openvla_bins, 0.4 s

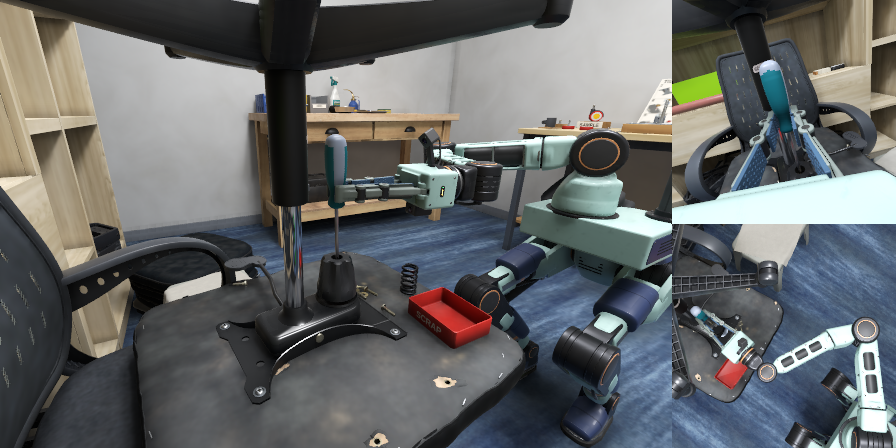R 12 -52 500, -93 10 -35, -37 -32 87, 21. Base. Camera 886, 0 -94 -33

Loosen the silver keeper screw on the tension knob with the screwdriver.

127 128 129 129 56 101 0 128 128 128
